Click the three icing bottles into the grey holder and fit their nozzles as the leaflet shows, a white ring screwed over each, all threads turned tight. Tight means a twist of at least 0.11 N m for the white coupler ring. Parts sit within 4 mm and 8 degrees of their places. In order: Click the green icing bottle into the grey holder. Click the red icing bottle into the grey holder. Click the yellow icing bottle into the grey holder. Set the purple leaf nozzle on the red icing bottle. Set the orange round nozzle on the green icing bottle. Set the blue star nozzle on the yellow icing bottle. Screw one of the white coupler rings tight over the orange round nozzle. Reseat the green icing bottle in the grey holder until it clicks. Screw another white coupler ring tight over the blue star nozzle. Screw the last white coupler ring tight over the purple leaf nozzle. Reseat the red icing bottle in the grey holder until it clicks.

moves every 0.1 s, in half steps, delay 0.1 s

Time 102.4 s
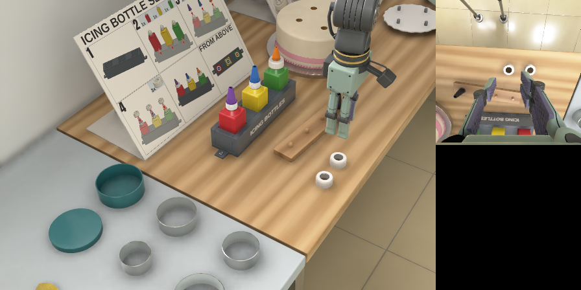C542 R556696474500600501446501416048e598646553

R500542500
hold
R500506500
R500500500
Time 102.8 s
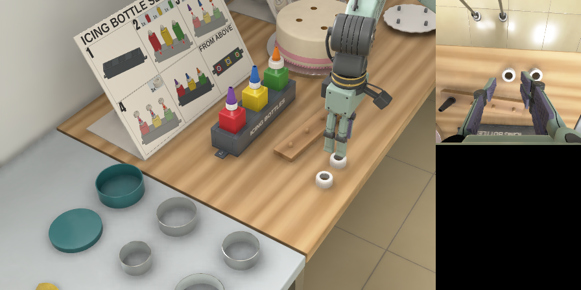C542 R556706474500600500445500416048e597650554

hold
hold
R498512500
R498526500
R498542500
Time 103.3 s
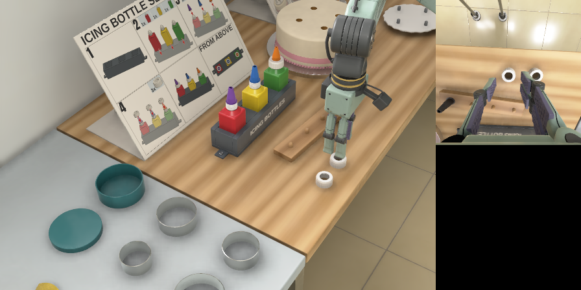C542 R556709474500600500445500416048e597651554

R500550500
R500548500
R500534500
R500518500
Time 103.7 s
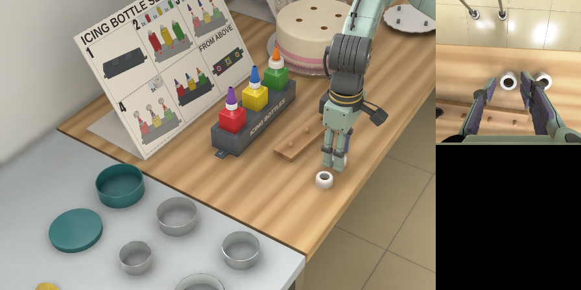C542 R556717474500600500445500416048e597655555

hold
hold
R500498500500500500478
hold
R500500500
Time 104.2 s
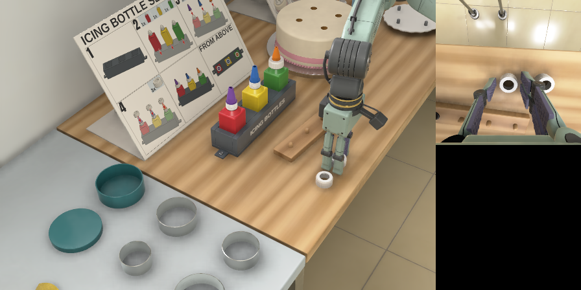C542 R556718474500600500445500416047e597657555

hold
hold
hold
hold
